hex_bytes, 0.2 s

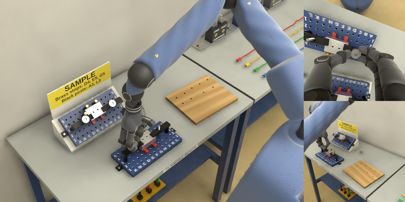R -58 1197 1010, 0 100 -1, -55 -1 -84, 19, tips 0 -20 175, 15 21 177, -15 22 177. Base. Camera 2155, 1 70 72, 100 -1 0

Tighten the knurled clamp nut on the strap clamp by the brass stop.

8137FE7F47F3800ACFFA9800800800800800800800800800800800800
